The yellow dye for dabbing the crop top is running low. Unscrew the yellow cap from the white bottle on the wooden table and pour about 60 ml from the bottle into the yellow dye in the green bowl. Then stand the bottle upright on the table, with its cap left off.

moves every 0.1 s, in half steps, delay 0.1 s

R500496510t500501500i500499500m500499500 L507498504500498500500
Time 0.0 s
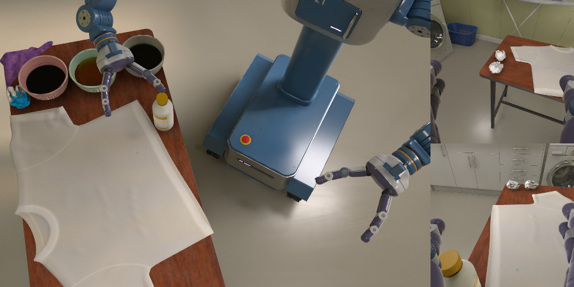C565 R467731391548522415413496450126t500425646i512574647m488574647e476663494 L584710318421531447444498583126t500575645i512426647m488426647e679635389

R495498515508502500500t500512500i500488500m500488500
R501494514515504501500 L510496500
R510494514523504503500t500511499i500489499m500489499
R512494518532504505500t500507499i500490499m500490499
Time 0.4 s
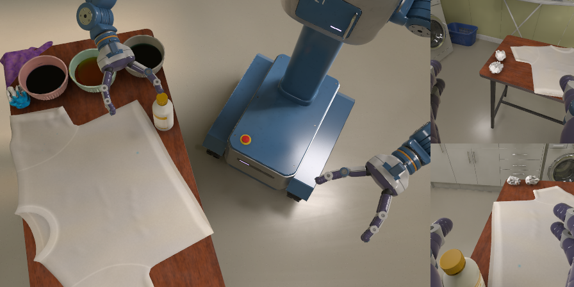C565 R467732393546531417412501452108t500437646i512562647m488562647e476662499 L585710317422531446442498582126t500575645i512426647m488426647e680636389

R515494519536504506500t500506500i500489500m500489500
R515494519540506505500t500506500i500488500m500488500
R515494519540508505500t500506500i500488500m500488500
R517494519539510507500t500507500i500488500m500488500
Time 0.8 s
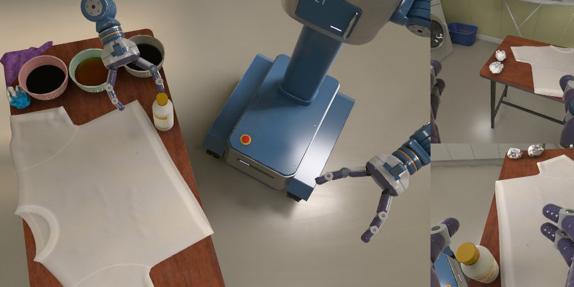C565 R470732394541553426410510457087t500444646i512549647m488549647e479656502 L585710317422531446442498582126t500575645i512426647m488426647e679636389

R517494519539510507500t500508500i500488500m500488500
R515494519539510507500t500509500i500495500m500495500
R517496519537510508500t500509500i500495500m500495500
R517496519537512510500t500509500i500497500m500497500
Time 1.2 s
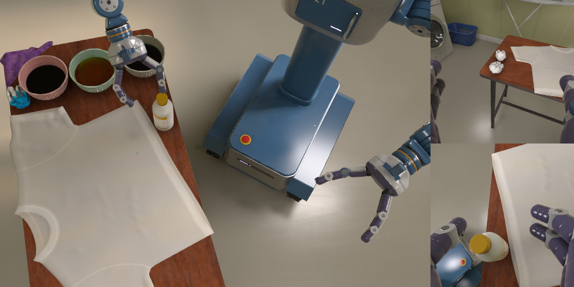C565 R473732396533574441407515467068t500454646i512539647m488539647e484646498 L585710317422531446442498582126t500575645i512426647m488426647e680635389

R516498517537512510500t500509500
R516496515535514510500t500502500i500495500m500495500
R517498512535514510500t500512498i500488498m500488498
R515498513533514510500t500504500i500497500m500497500
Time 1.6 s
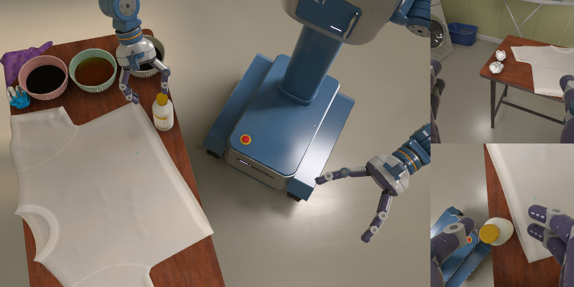C565 R476732397522589460403515480055t500461645i512534646m488534646e493636488 L585710317422531446442498582126t500575645i512426647m488426647e679635389

R515498511534514512500t500502500i500502500m500502500
R517498510534514512500i500506501m500506501
R517498510532514515500
R514498509530514515500
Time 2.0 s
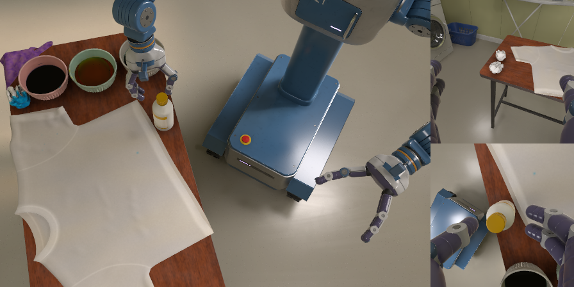C565 R479733399510598482401509493054t500464645i512535647m488535647e505628474 L585710317422531446442498582126t500575645i512426647m488426647e679635389

R514498509528514514500
R513500509526514512500
R510500508518536508500 L507498504
R503498505509576504500
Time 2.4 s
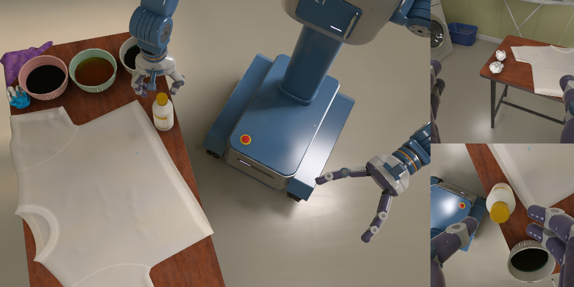C565 R482733400500600499400500510055t500464645i512535647m488535647e514626463 L585710317422531446442498582126t500575645i512426647m488426647e679635389

R499498506502602501500
R499498506500608500500
R501498504498608500500
R501498504498610500500
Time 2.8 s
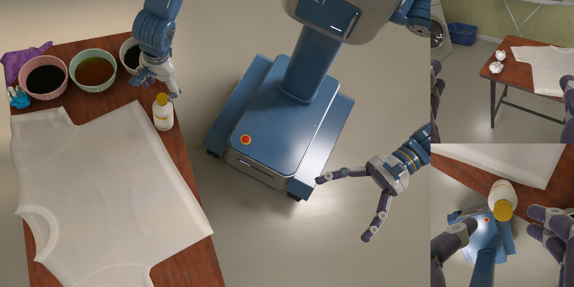C565 R482733400500600500436500577055t500463645i512536647m488536647e515626463 L585710317422531446442498582126t500575645i512426647m488426647e679635389

R501498504500612500500
R499498504500610500500
R499498504500582500500
R501498504500538500500
